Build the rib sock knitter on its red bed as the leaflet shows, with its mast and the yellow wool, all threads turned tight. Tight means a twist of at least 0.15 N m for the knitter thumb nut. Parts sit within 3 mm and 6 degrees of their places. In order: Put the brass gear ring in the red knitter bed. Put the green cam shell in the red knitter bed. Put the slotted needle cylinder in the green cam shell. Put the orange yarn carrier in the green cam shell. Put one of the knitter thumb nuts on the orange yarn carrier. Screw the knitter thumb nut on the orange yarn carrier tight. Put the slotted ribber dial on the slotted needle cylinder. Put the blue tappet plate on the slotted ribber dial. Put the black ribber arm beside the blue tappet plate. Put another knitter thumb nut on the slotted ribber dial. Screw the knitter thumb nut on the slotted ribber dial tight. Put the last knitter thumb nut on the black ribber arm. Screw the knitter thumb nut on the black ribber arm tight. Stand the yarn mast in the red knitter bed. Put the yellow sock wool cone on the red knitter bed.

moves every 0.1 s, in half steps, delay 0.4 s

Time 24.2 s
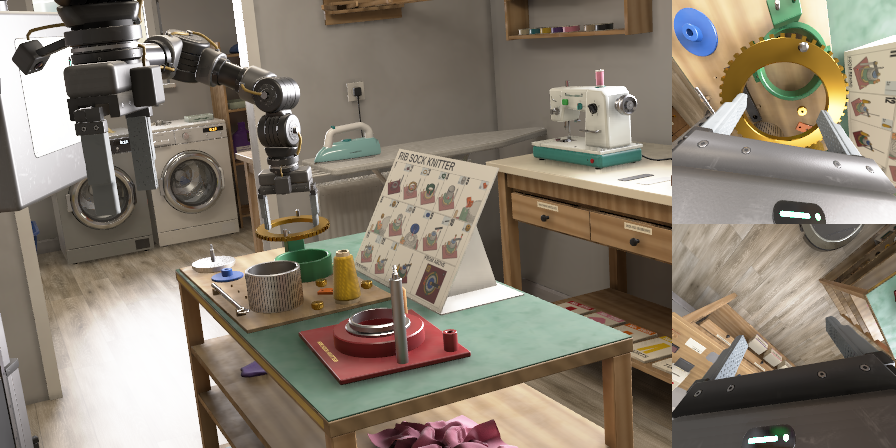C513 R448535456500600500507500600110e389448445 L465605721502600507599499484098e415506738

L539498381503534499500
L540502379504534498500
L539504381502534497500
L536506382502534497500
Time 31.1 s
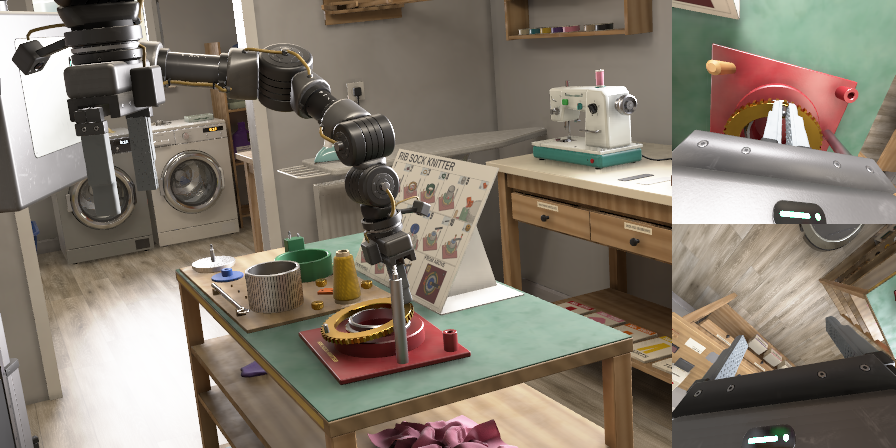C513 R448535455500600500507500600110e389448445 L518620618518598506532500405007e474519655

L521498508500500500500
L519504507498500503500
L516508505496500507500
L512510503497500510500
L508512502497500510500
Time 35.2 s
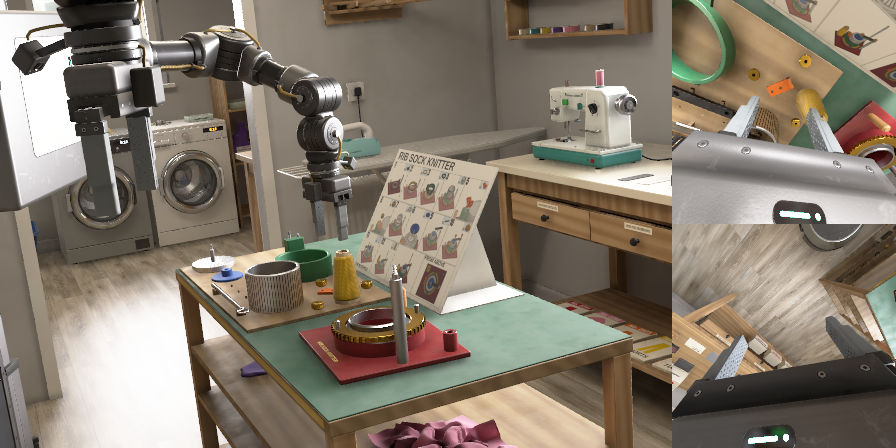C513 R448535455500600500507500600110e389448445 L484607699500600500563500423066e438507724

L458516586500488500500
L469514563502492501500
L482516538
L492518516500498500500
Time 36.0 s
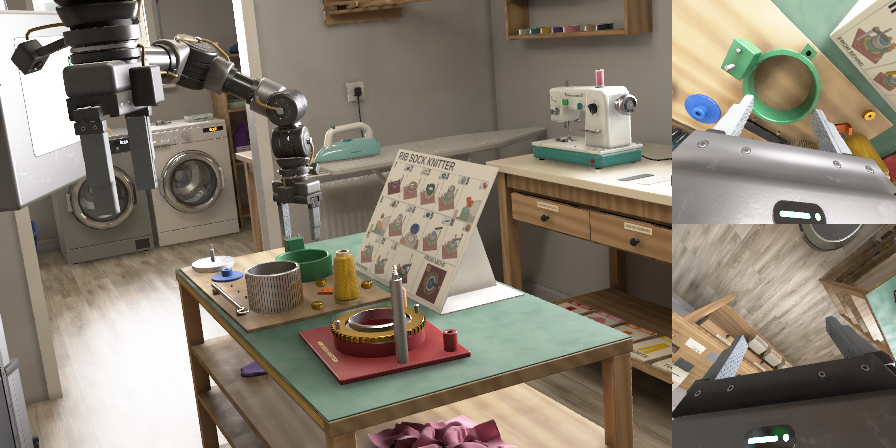C513 R448535456500600500507500600110e389448445 L467615735499600500575500434081e417510737

hold
hold
hold
hold
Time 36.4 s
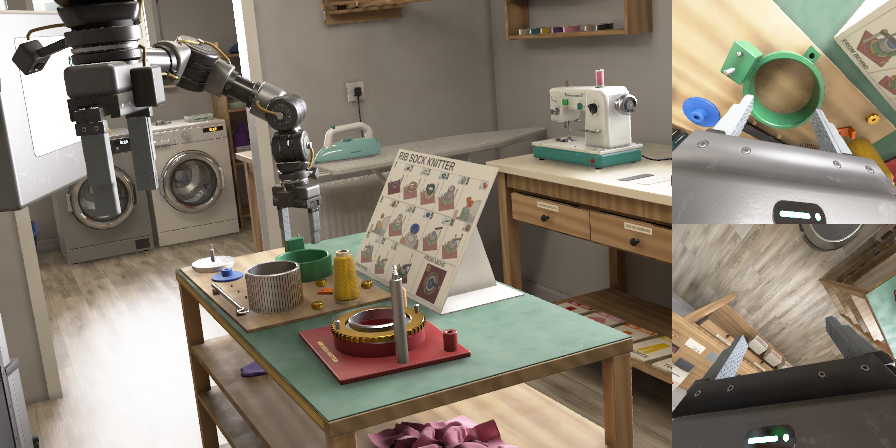C513 R448535456500600500507500600110e389448445 L466617736500600500575500434081e417511736

L501524498
L501546498501498498500e520516491
L500554500e523518488
L502546501
L500538500
L498532499
L498520499
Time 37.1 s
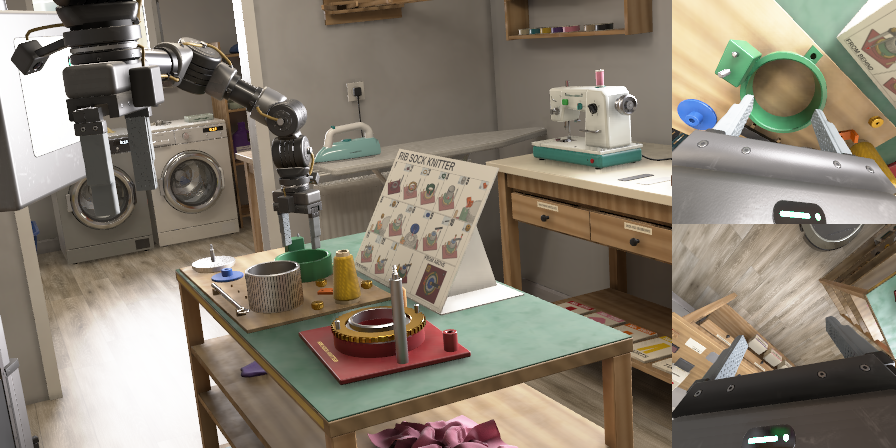C513 R448535456500600500507500600110e389448445 L466621735500600500576500435081e419513735

L500512500500500500528
L500506500
hold
hold
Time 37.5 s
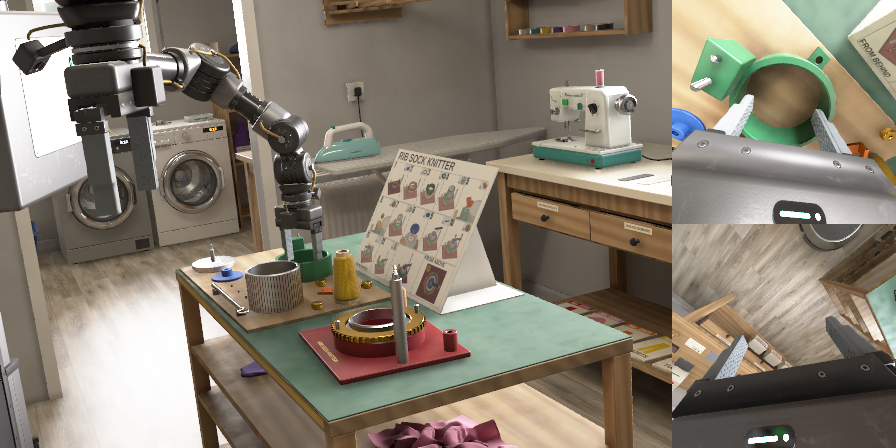C513 R448535456500600500507500600110e389448445 L467630736500600500576500435081e422516733

hold
L501500498
hold
hold
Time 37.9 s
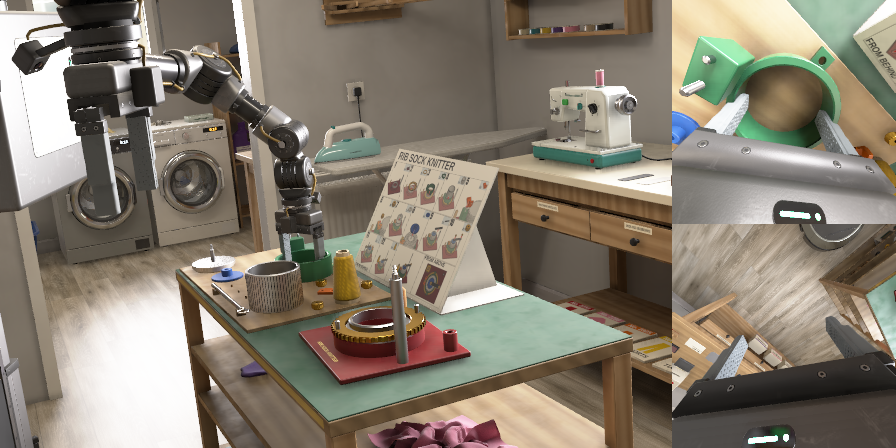C513 R448535456500600500507500600110e389448445 L466631736500600500576500435096e423517733

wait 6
L505472487
L510442471500502500500
L519420444
L525418419
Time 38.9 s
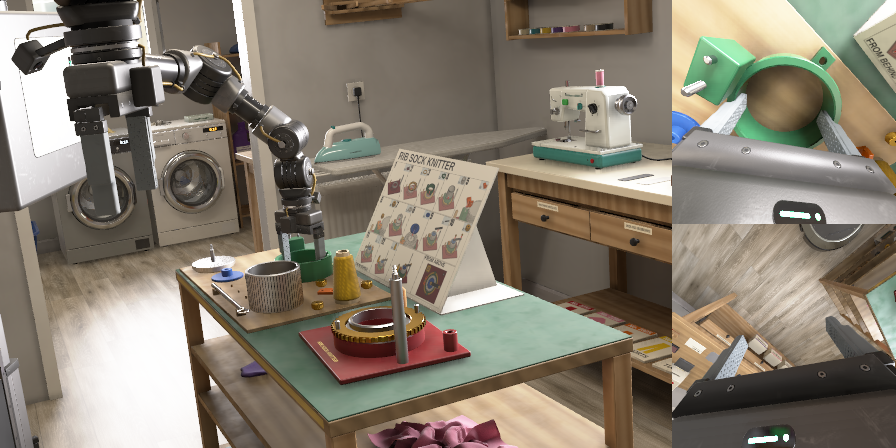C513 R448535456500600500507500600110e389448445 L466632736500600500576500435099e423517733

L529418405500502500500
L530422404
L532430400500504500500e542472481
L534440397e554474472
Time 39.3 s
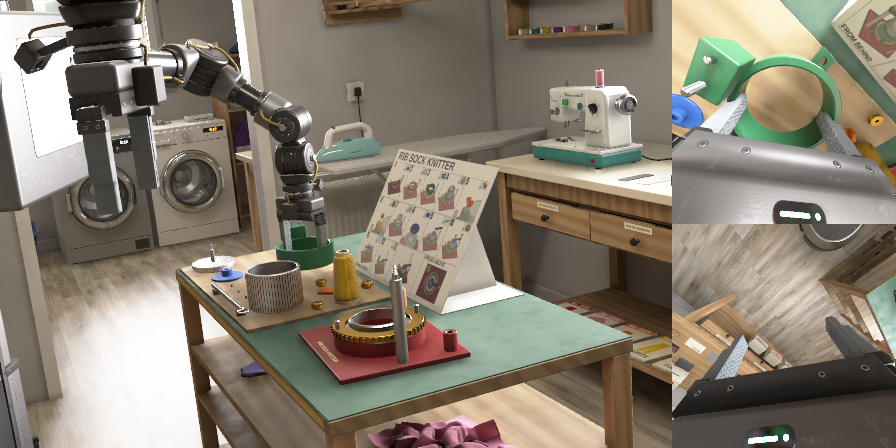C513 R448535456500600500507500600110e389448445 L469621728500600500575500434099e422513734

L537452392e565482462
L537464387500502500500e570488453
L536480382500504500500e576492443
L537490380500504500500e580496433
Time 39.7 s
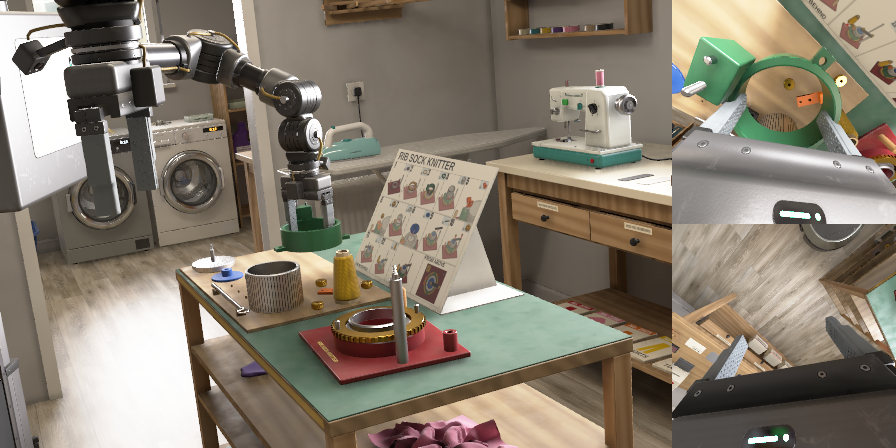C513 R448535456500600500507500600110e389448445 L475606708500600500574500433099e426508732

L536496382500504500500
L539496381500504500500
L538496383
L535496383502504501500
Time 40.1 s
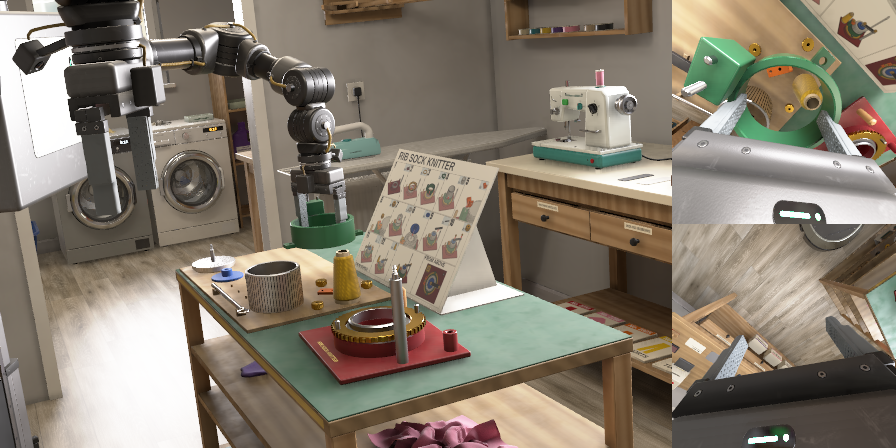C513 R448535456500600500507500600110e389448445 L483601685500600500573500432099e440505723

L535504383
L538512383501504498500e557508397
L537520384
L536524386
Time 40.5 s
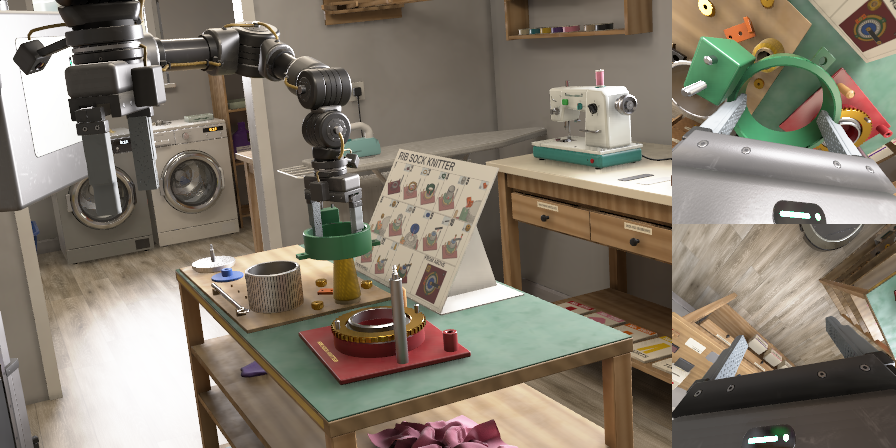C513 R448535456500600500507500600110e389448445 L491601661500600500572500431099e456506707

L534526390500502500500
L532526396500504500500
L526520413
L520516435
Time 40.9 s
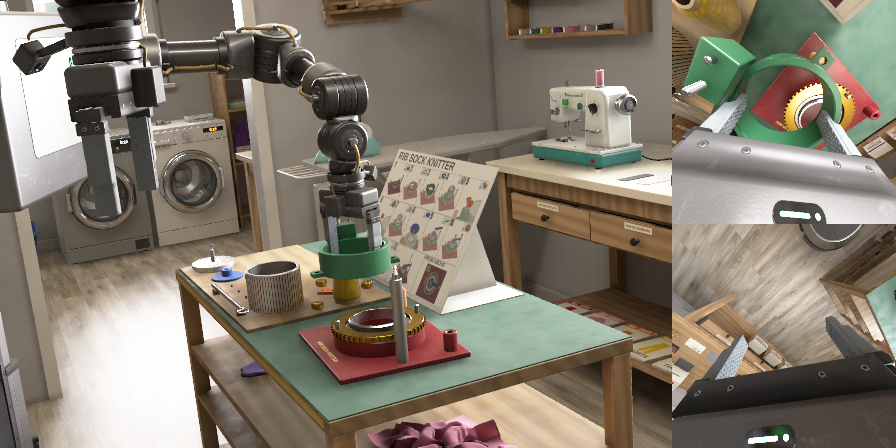C513 R448535456500600500507500600110e389448445 L498605637500600500570500429099e468509686

L513516463
L503516488
L500510500
L501504503
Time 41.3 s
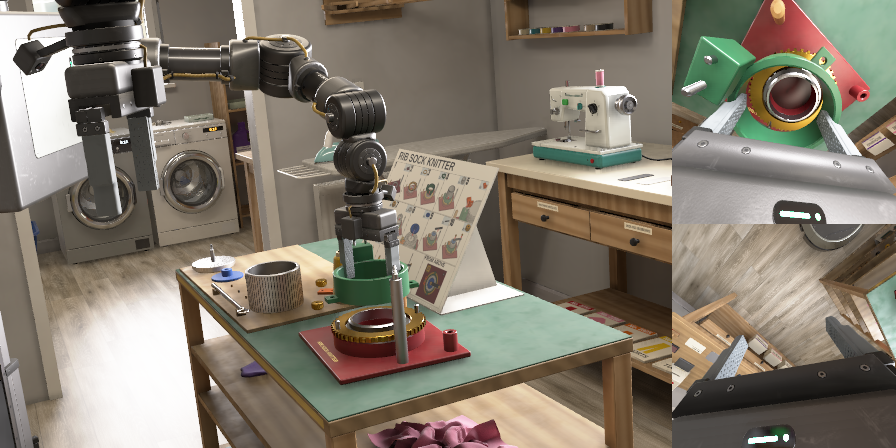C513 R448535455500600500507500600110e389448445 L505610617499600500569500428099e473514664

L499500502
hold
hold
hold
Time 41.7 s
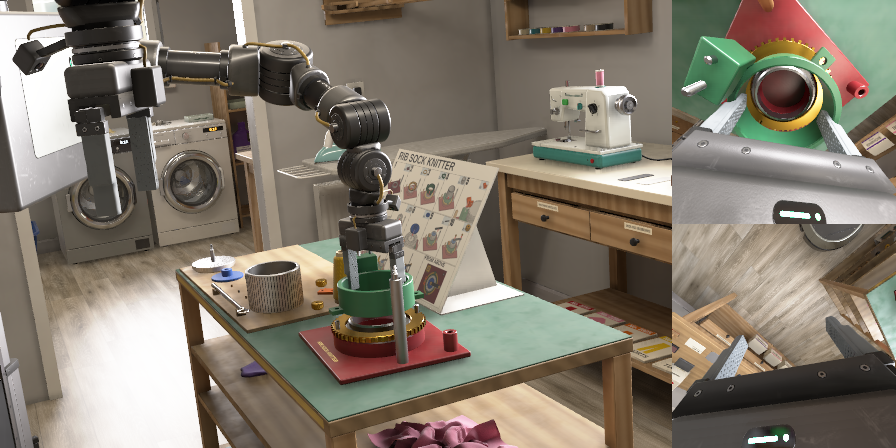C513 R448535456500600500507500600110e389448445 L506614614500600500569500428099e474517658

hold
hold
hold
L500496500
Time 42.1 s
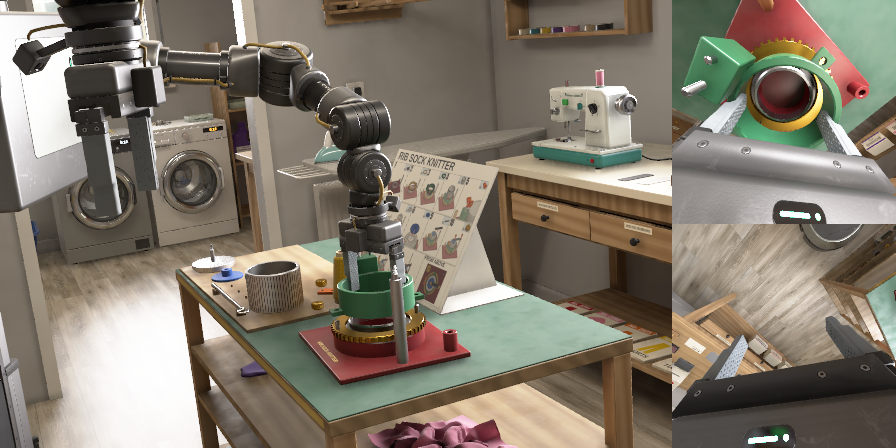C513 R448535455500600500507500600110e389448445 L506614614500600500569500428099e474518658

hold
hold
hold
hold
hold
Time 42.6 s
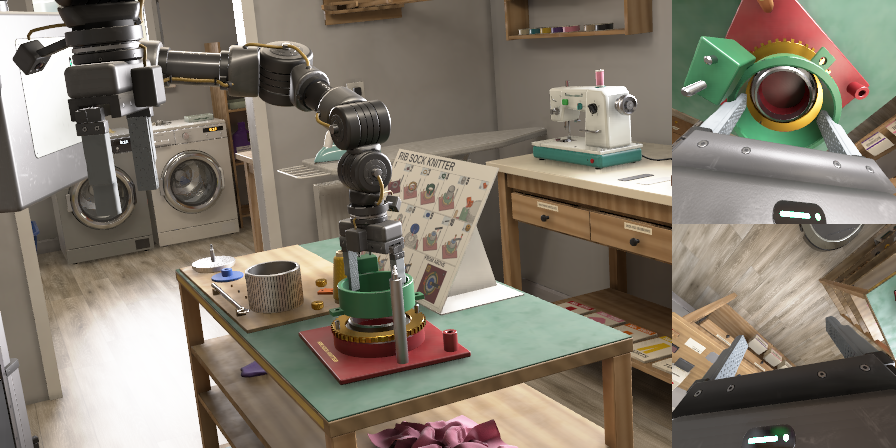C513 R448535456500600500507500600110e389448445 L506614614500600500569500428099e474518658

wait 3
L498502499
L498510499
L498514499
L500510500
L500508500
L498508499
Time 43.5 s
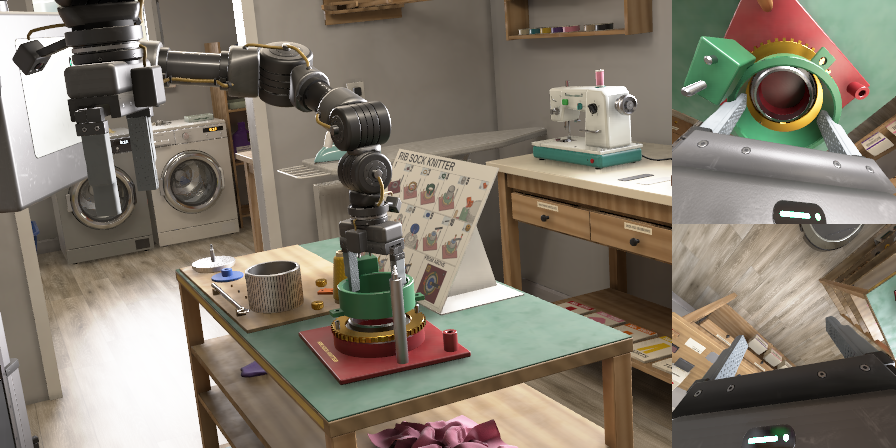C513 R448535456500600500507500600110e389448445 L506615614500600500569500428099e474518658

L498510499
L500504500
hold
hold
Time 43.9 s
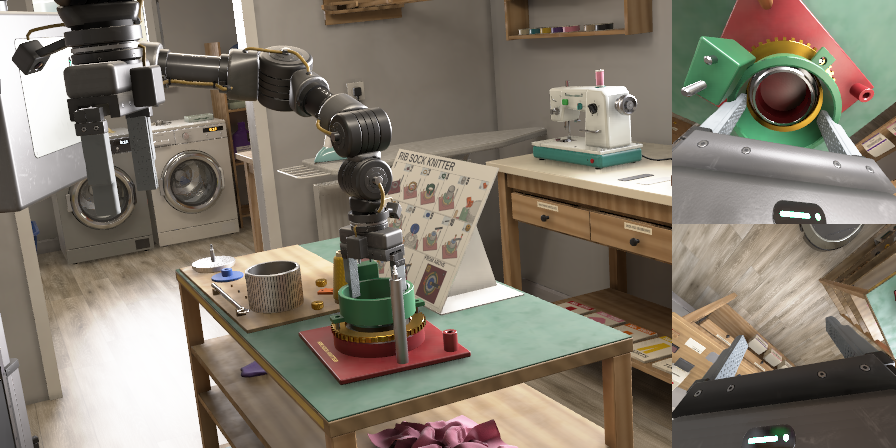C513 R448535455500600500507500600110e389448445 L506618614500600500569500428099e473520657

hold
hold
hold
hold
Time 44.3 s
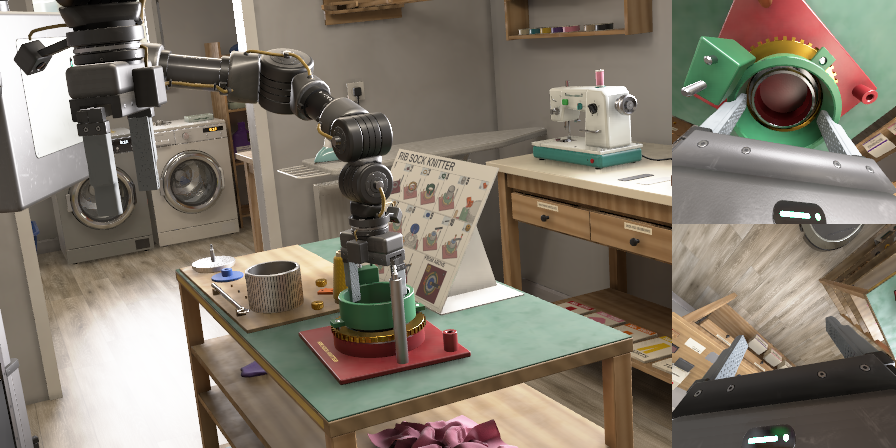C513 R448535456500600500507500600110e389448445 L506619614500600500569500428099e473521657

hold
hold
hold
hold
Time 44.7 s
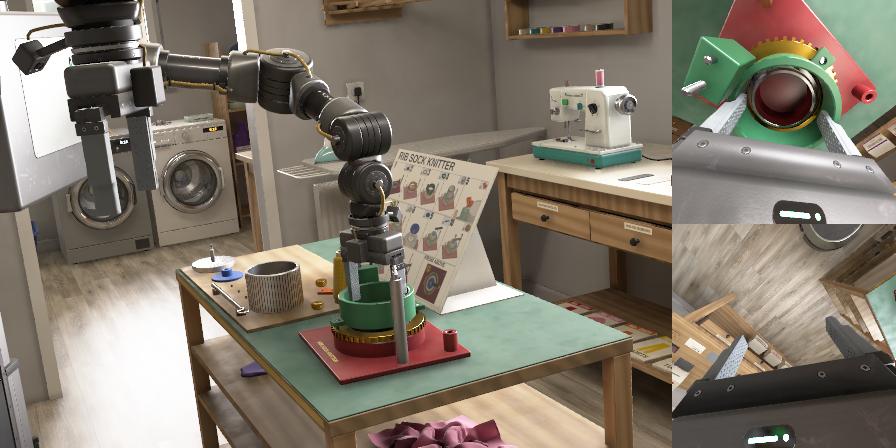C513 R448535456500600500507500600110e389448445 L506619614500600500569500428099e473521657

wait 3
L500502500
L500508500
L500512500
L500510500
hold
hold
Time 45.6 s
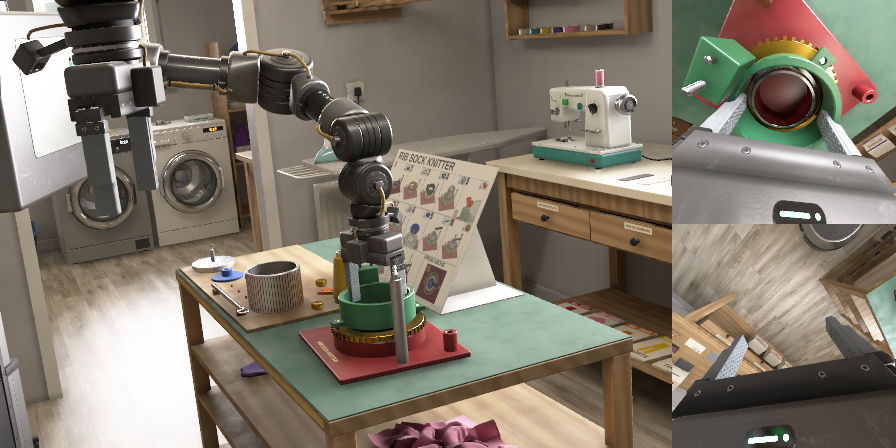C513 R448535456500600500507500600110e389448445 L506620614500600500569500428099e473521656

hold
L499504502500500500490
L499504502500500500490
L499504502500500500490
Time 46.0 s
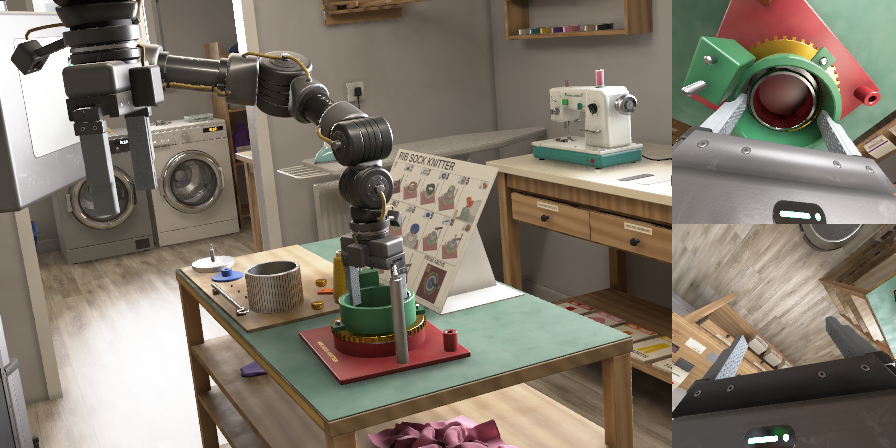C513 R448535456500600500507500600110e389448445 L506621614500600500569500428099e473522655

L497504501500500500497
L500496500
L500470500
L500444500e507454511
L500430500e508448514
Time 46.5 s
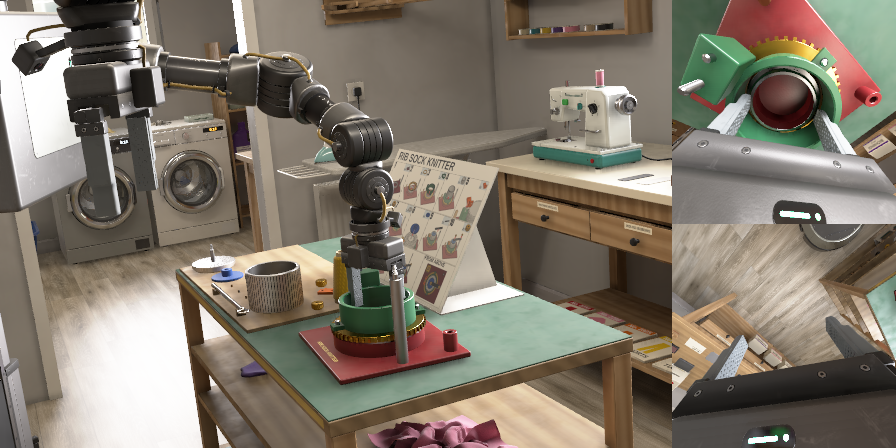C513 R448535455500600500507500600110e389448445 L506622614500600500569500428089e473523656

L495430504
L482438522
L468450546500502500495
L448466571
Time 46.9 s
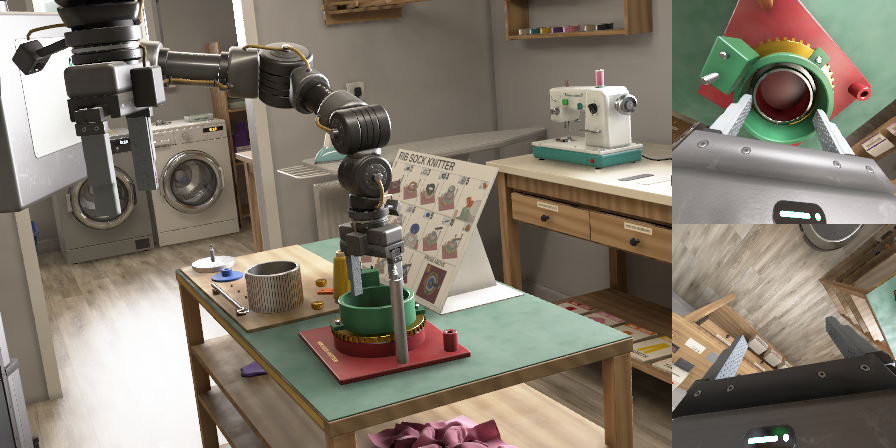C513 R448535456500600500507500600110e389448445 L506614614500600500569500428086e474518657

L437476590500504500493
L429484600e466480610
L427488599501504503497e464466600
L427498599501504503500e456474597
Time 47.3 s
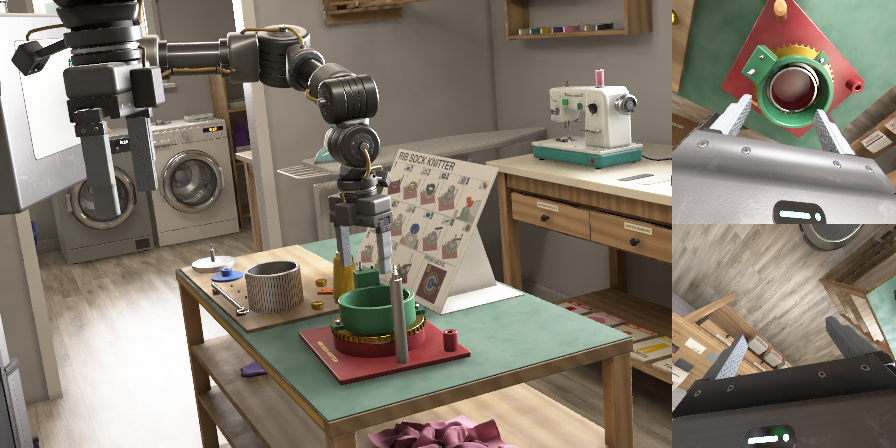C513 R448535455500600500507500600110e388449445 L501602619501600500569500428086e474510665

L426510596501504503497e450492596
L428516597
L429516600500504500497
L429516600
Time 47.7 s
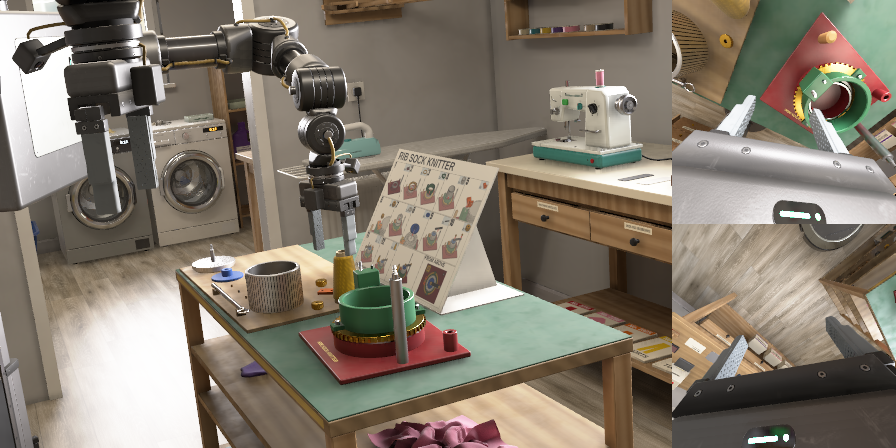C513 R448535456500600500507500600110e389448445 L487599639500600501567500426076e467505687

L428516597500504500497
L429516595
L433514588499504502500
L445512572
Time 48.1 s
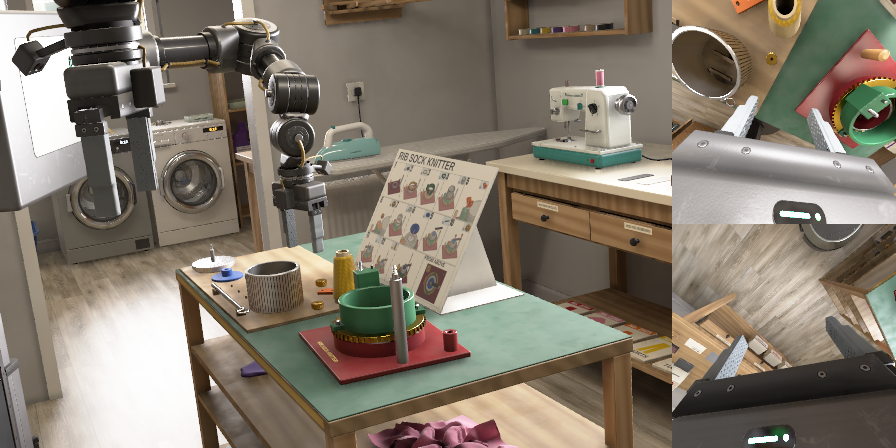C513 R448535455500600500507500600110e389448445 L472602659500600500565500424070e455505707

L460512555
L477516531
L492518514
L499514502e505502496
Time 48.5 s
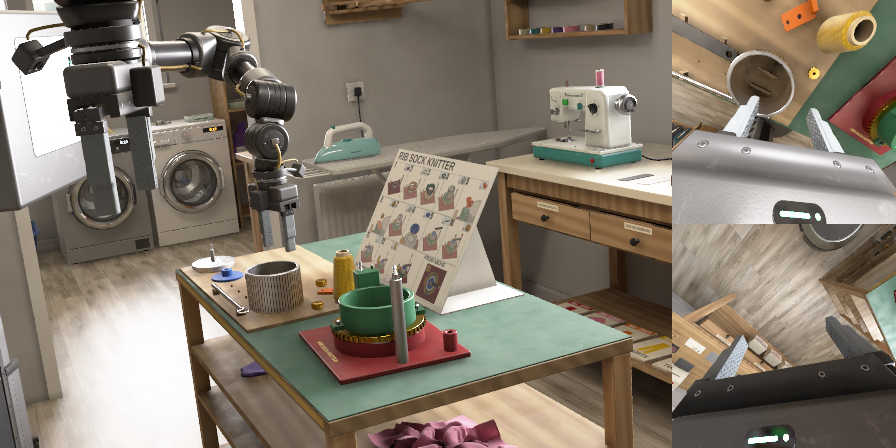C513 R448535456500600500507500600110e389448445 L458605678500600500563500423067e438507725

L501508498e507496497
hold
hold
hold
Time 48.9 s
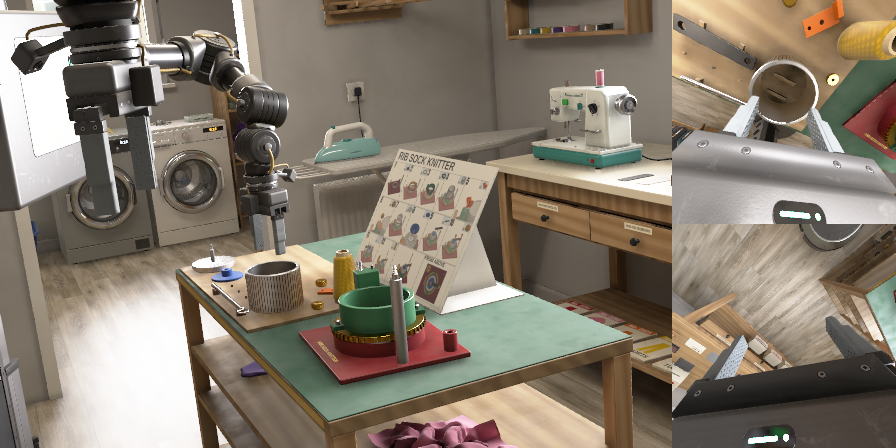C513 R448535456500600500507500600110e389448445 L454608684500600500563500422067e429509730

hold
hold
hold
L500500500
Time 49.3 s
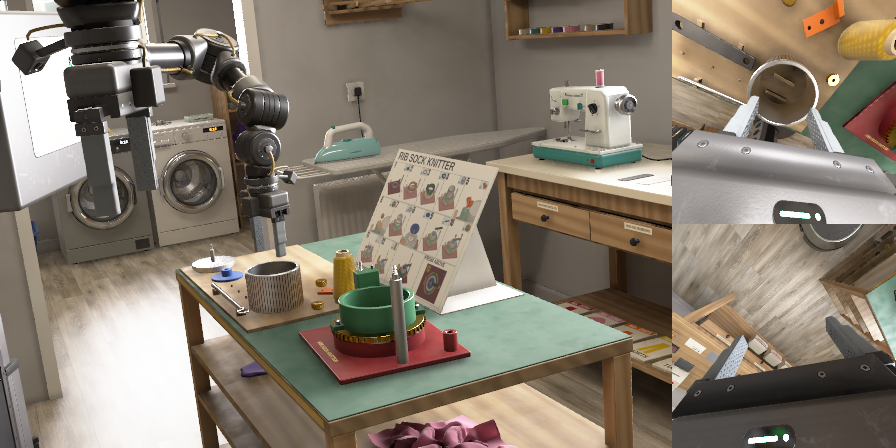C513 R448535456500600500507500600110e389448445 L454609684500600500563500422067e430508730

L500506500
L499528502501502498500
L498550503
L498554503
L502546501
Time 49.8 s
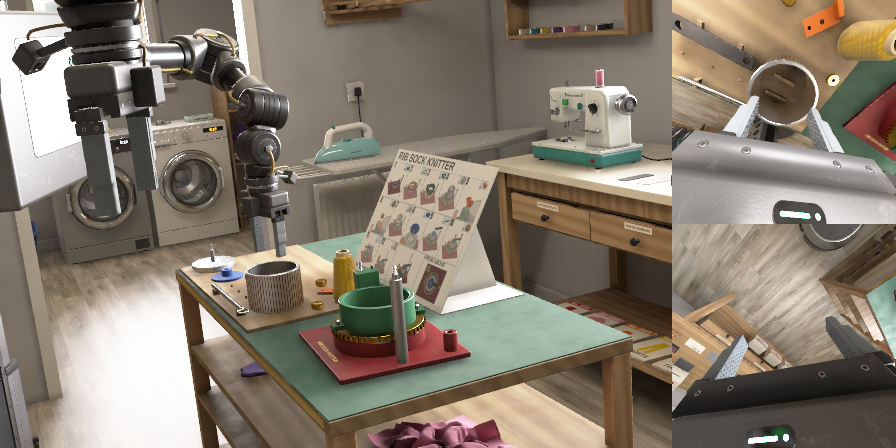C513 R448535455500600500507500600110e389448445 L454609684500600500563500423067e430508730

L502530501
L500518500500500500540
L498508499500500500540
L498504499500500500540
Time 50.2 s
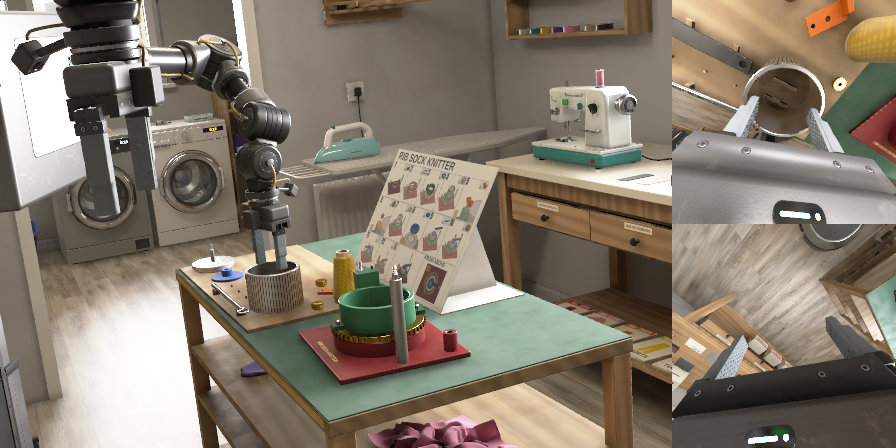C513 R448535456500600500507500600110e389448445 L454617684500600500563500422067e431513729

L500502500500500500530
hold
hold
hold
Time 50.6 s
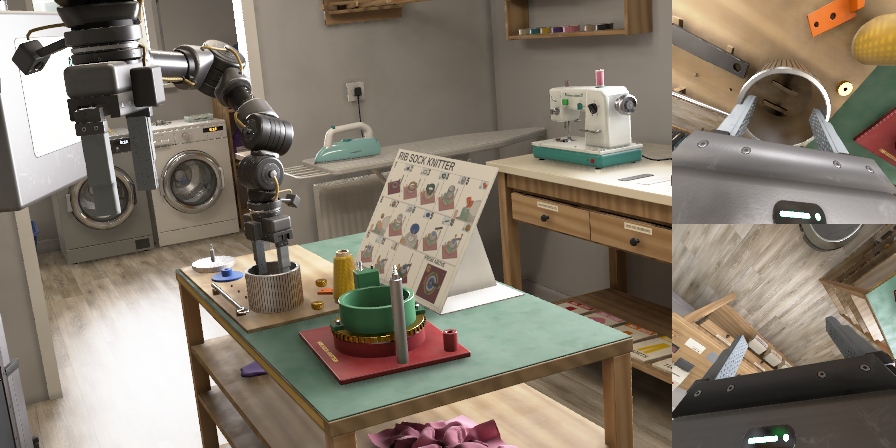C513 R448535456500600500507500600110e389448445 L454622684500600500562500422080e432515728

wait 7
L506474490
L516446477
L537430450500502500500
L550430428500504500500e565464453
L561430413e577458441
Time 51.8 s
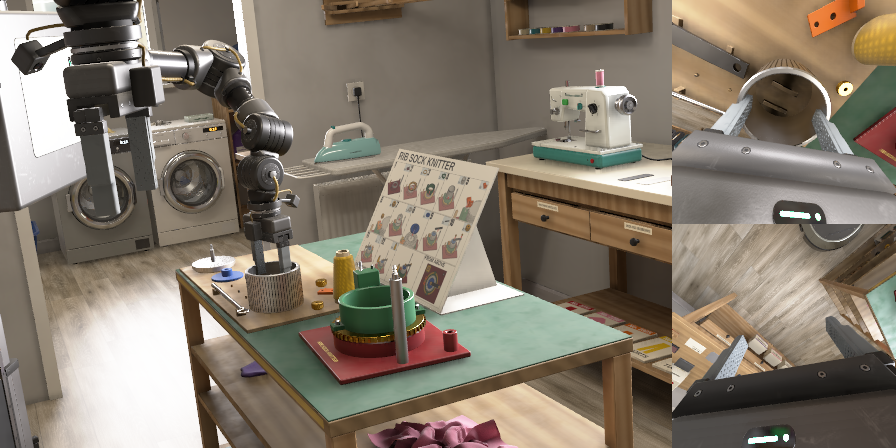C513 R448535456500600500507500600110e389448445 L454622684500600500562500422084e432515728

L564432412500504500500
L562434416
L559432417501504498500
L559432417499504497500
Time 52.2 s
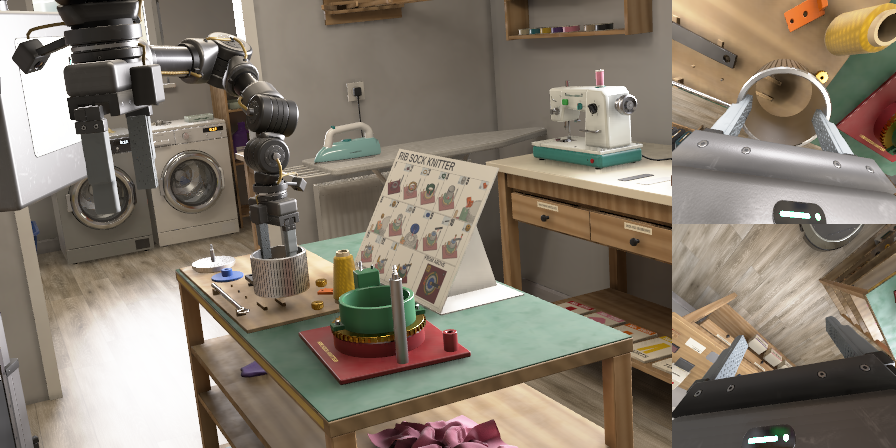C513 R448535456500600500507500600110e389448445 L460610676500600500562500421084e440510723

L559434414498504499500e552452421
L561442413500504500500e550440413
L563452410e547448407
L568470406500504500500e545468398
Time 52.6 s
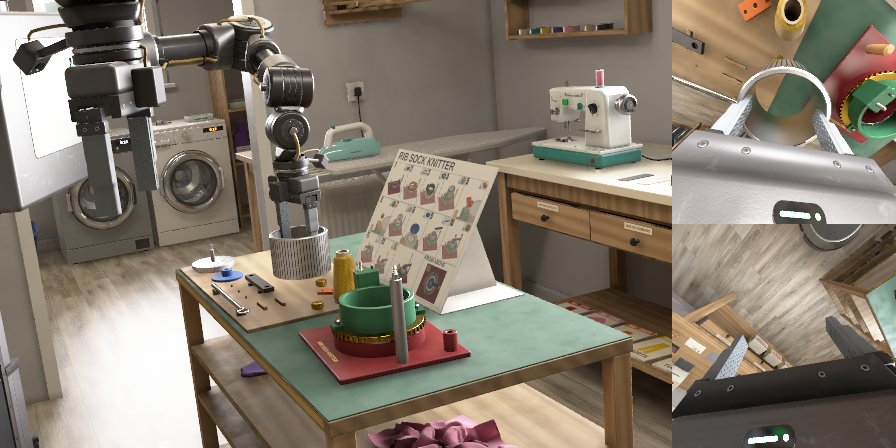C513 R448535455500600500507500600110e389448445 L473597658500600501560501420084e454502709

L568488406500504500500
L572496403499504497500
L567500407499504497500
L551508426
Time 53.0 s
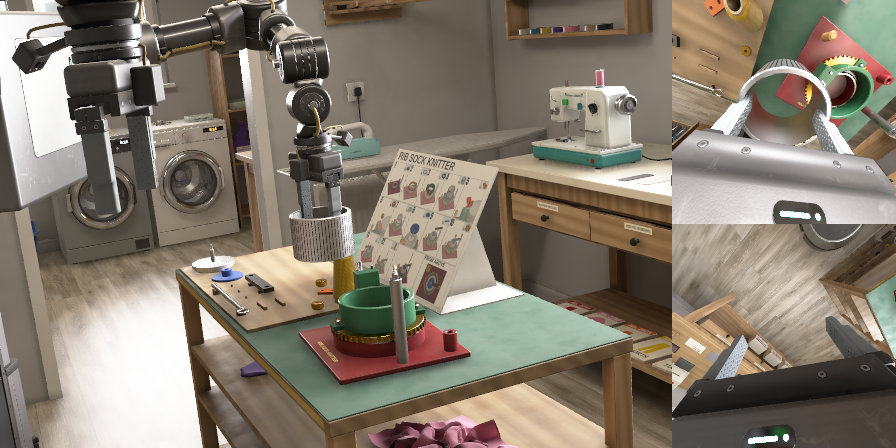C513 R448535456500600500507500600110e389448445 L486585640500600501558500418084e465491691

L535520449
L520536475500502500500
L511544490
L503542499
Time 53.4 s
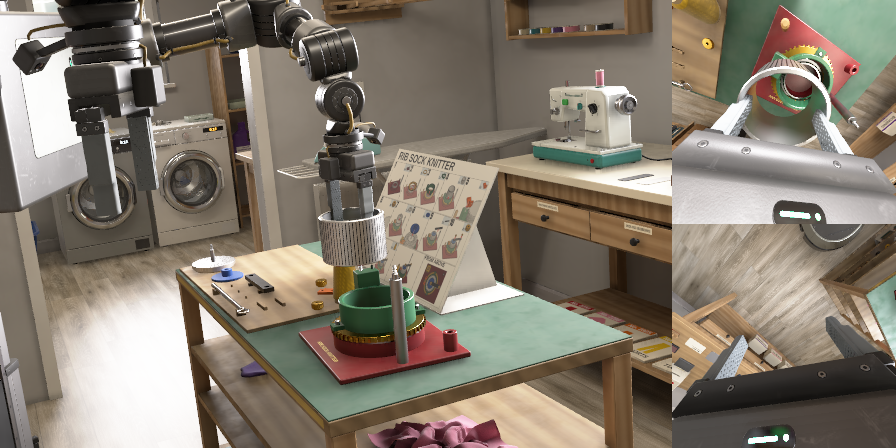C513 R448535456500600500507500600110e389448445 L500585621500600500555500417084e472491669

L500534500
L499522502
L497510501
L497502501
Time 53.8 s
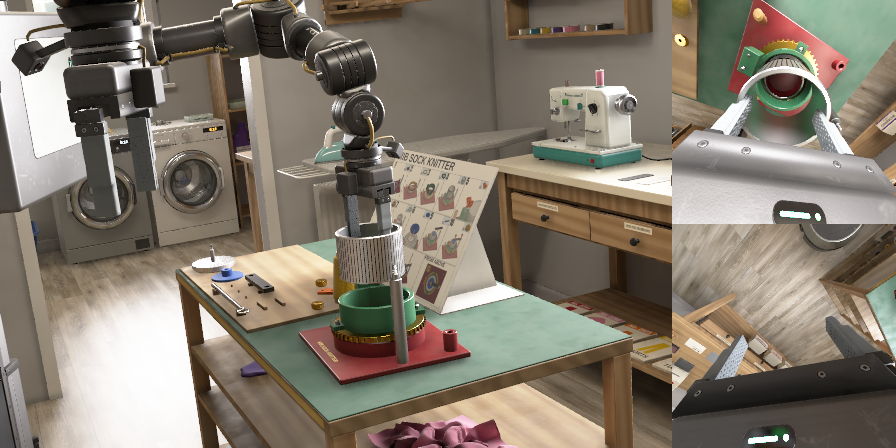C513 R448535455500600500507500600110e389448445 L505591613500600501554501416084e474497659

hold
hold
hold
hold
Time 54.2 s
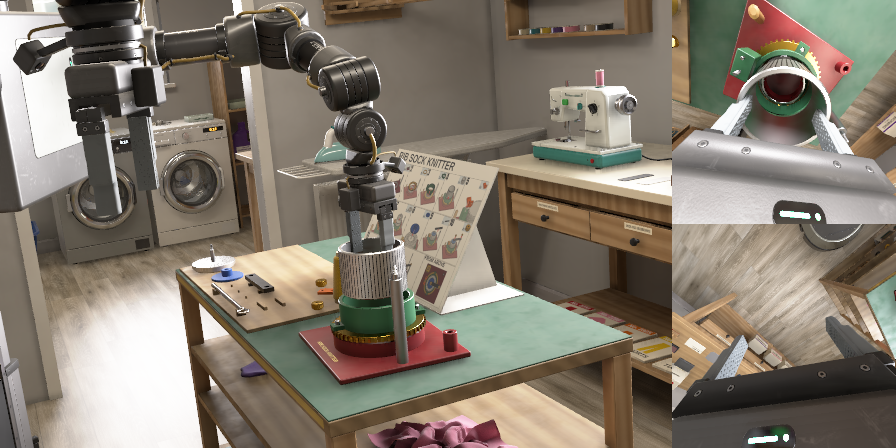C513 R448535456500600500507500600110e389448445 L505597613500600500554500416084e475501659

hold
hold
hold
L500496500
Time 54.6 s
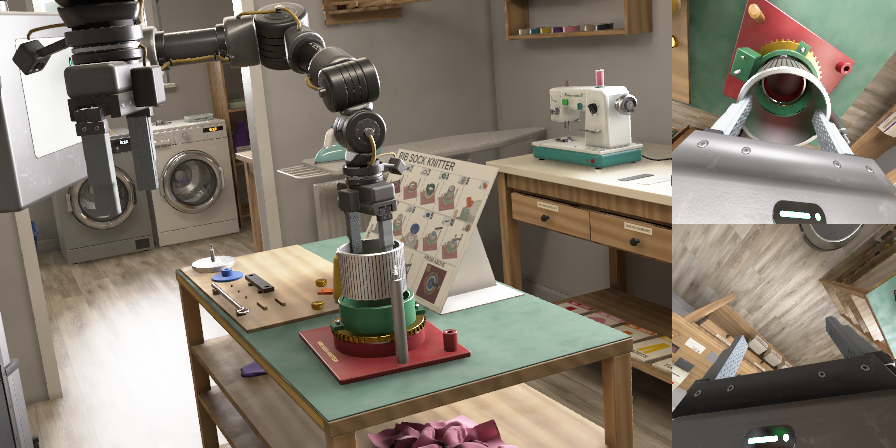C513 R448535456500600500507500600110e389448445 L505597613500600500554500416084e475501659

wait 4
L501504503
L502512504
L502516504
L502514501
L500512500
L497510501
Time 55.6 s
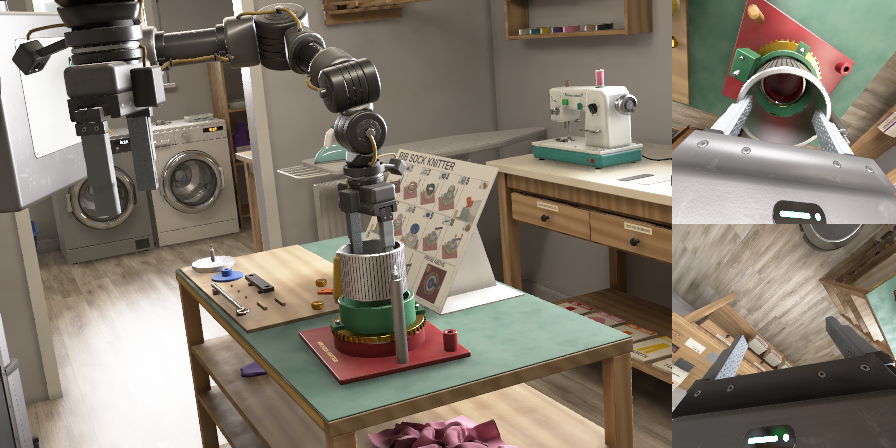C513 R448535455500600500507500600110e389448445 L506598614500600500554500416084e475501659

L497508501
hold
hold
hold
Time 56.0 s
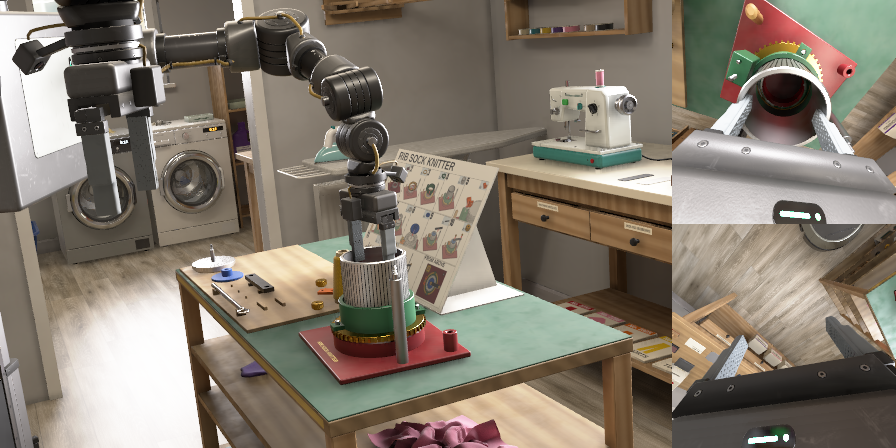C513 R448535456500600500507500600110e389448445 L506601614500600500554500416084e475504658

hold
hold
L500496500
hold
hold
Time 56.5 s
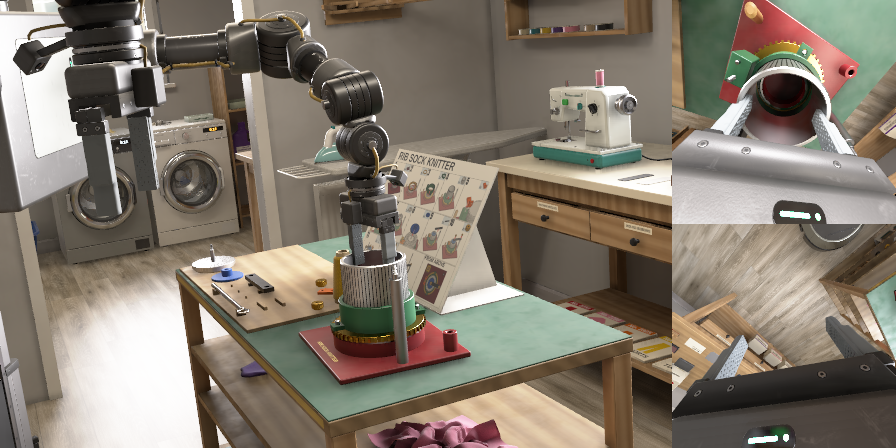C513 R448535456500600500507500600110e389448445 L506602614500600500554500416084e475505658

L498498499
L497510498
L497526498
L497532501
L498530499
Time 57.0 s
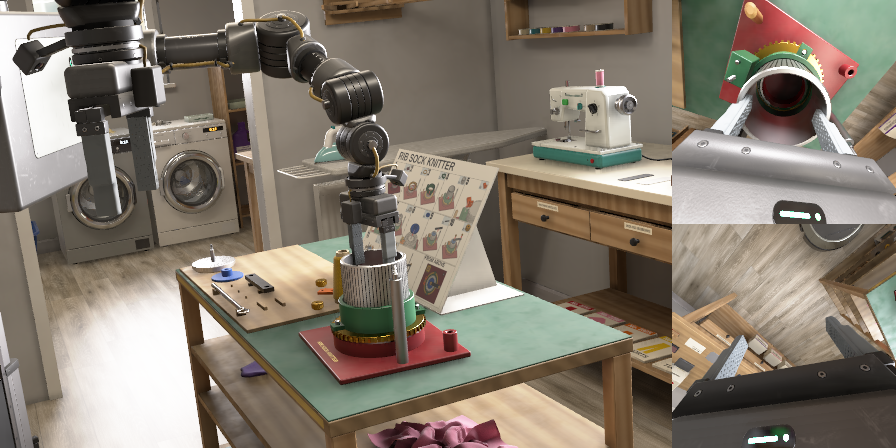C513 R448535456500600500507500600110e389448445 L506602614500600500554500416084e475505658

L498524499
L498518499
L497516501
L498516499e499502495
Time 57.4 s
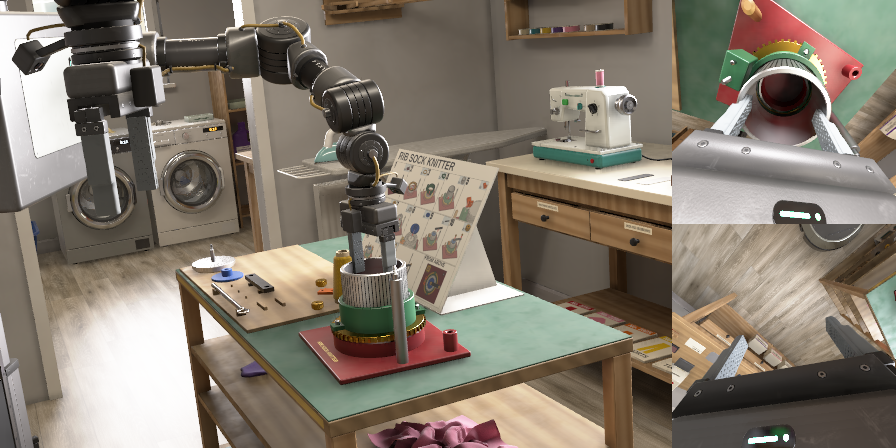C513 R448535456500600500507500600110e389448445 L506607614500600500554500416084e475508657

L500508500e501500494
hold
hold
hold
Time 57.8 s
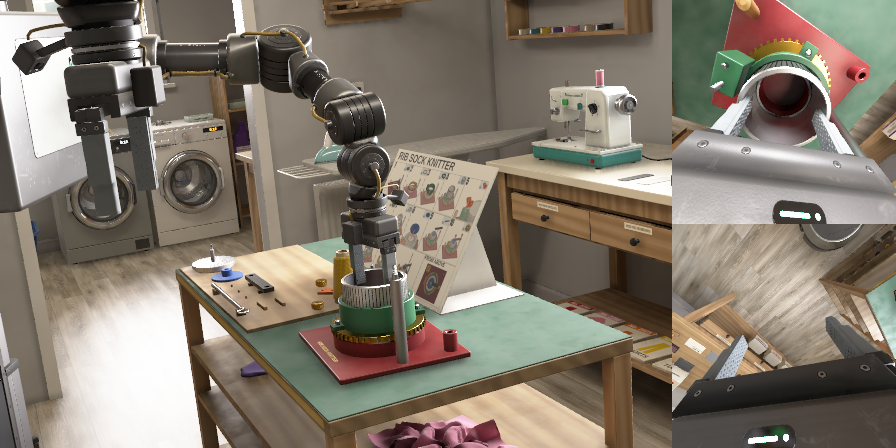C513 R448535456500600500507500600110e389448445 L505612614500600500554500416084e475511656

hold
hold
hold
hold
